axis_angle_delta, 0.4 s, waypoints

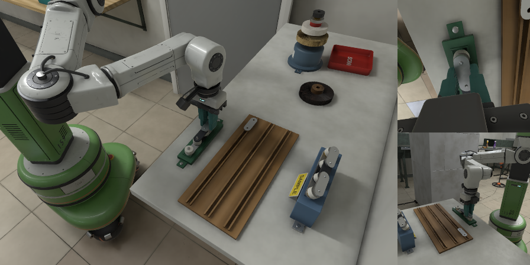R 694 -202 46, 0 1 -100, 85 -52 0, 21. Base. Camera 728 -751 593, -8 68 -73, 100 7 -5

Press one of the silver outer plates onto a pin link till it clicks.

position: 0.0 0.0 0.3; rotation: -0.31 -0.30 -0.90 0.2; gripper: 0.0
base: 0.0 0.0 0.0
